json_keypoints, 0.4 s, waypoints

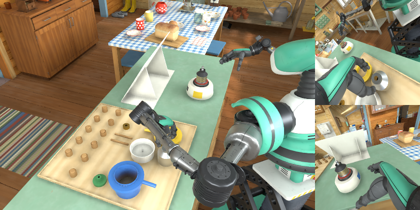R 650 -106 140, -28 71 -65, 92 39 4, 96, tips 15 -12 123, 21 106 124, 4 106 125, -13 107 122, -28 104 102. L 251 450 124, -2 0 -100, -42 91 0, 54, tips 15 -12 125, 24 -81 126, 7 -82 126, -10 -40 66, -21 -39 59. Base. Camera -385 715 858, 73 -27 -63, -35 -94 0
{"right": {"points": [682.7, -190.6, 217.6, 596.4, -128.3, 137.5, 703.1, -83.0, 141.7], "thumb": [15.0, -12.0, 123.1], "index": [21.1, 105.7, 124.2], "middle": [4.0, 106.2, 125.3], "ring": [-12.5, 106.7, 121.6], "little": [-28.1, 104.4, 102.2]}, "left": {"points": [252.6, 450.7, 244.1, 235.1, 484.1, 124.2, 266.4, 416.6, 123.9], "thumb": [15.1, -11.9, 124.7], "index": [23.9, -80.8, 125.5], "middle": [6.6, -81.7, 125.7], "ring": [-9.7, -40.0, 66.0], "little": [-21.3, -39.3, 59.2]}, "base": [0.0, 0.0, 0.000]}

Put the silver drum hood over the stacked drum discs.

{"right": {"points": [682.8, -190.5, 217.6, 596.4, -128.1, 137.5, 703.1, -82.9, 141.6], "thumb": [14.9, -11.9, 123.1]}, "left": {"points": [238.5, 452.3, 219.2, 220.8, 485.6, 99.4, 252.1, 418.3, 99.1], "thumb": [15.1, -11.4, 124.7], "index": [23.9, -81.0, 125.5], "middle": [6.7, -81.8, 125.7], "ring": [-9.8, -40.0, 65.7], "little": [-21.1, -39.3, 58.6]}, "base": [0.0, 0.1, 0.000]}
